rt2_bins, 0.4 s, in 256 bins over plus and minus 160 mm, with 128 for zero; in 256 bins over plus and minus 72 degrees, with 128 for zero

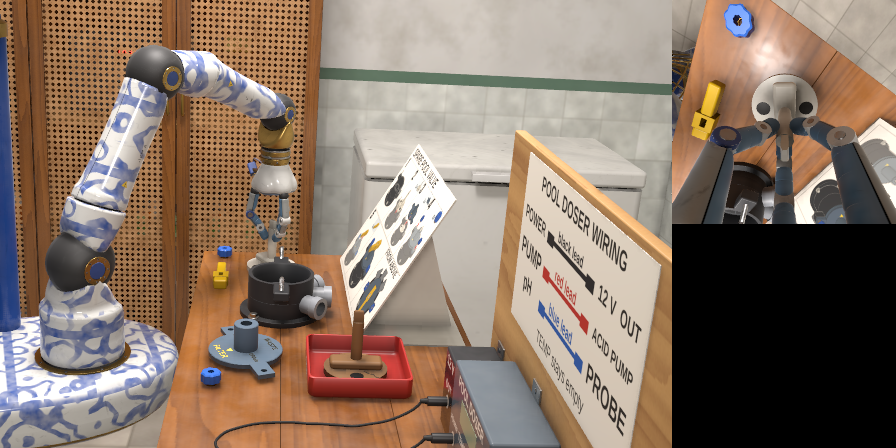R 464 221 921, 0 0 -100, 96 -29 0, 13, tips 0 -14 147, 13 8 147, -12 7 147. Camera -85 -1486 1507, 36 89 -30, 93 -36 6

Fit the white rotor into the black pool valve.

0 127 123 163 129 128 138 255 128 128 128 128 128 128 128 128 128
